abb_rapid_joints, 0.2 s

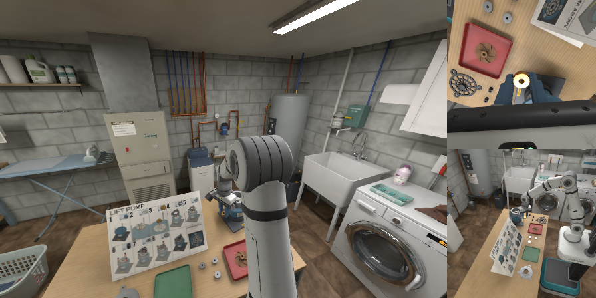R joints 7 19 111 0 50 -127, 529 -54 213, 0 1 -100, 87 50 0, 25. Torso joints 592. Base. Camera 11 121 780, 87 -29 -39, -32 -95 0
MoveAbsJ [6.7,19.1,111.3,0.4,49.8,-126.7], vmax, fine, tool0;
g_MoveTo 25.1;
Set_torso [591.8];
Set_base [0.0,0.0,0.0];

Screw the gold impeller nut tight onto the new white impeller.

MoveAbsJ [10.5,22.8,101.7,0.3,55.2,-140.4], vmax, fine, tool0;
g_MoveTo 0.0;
Set_base [0.0,0.1,0.0];
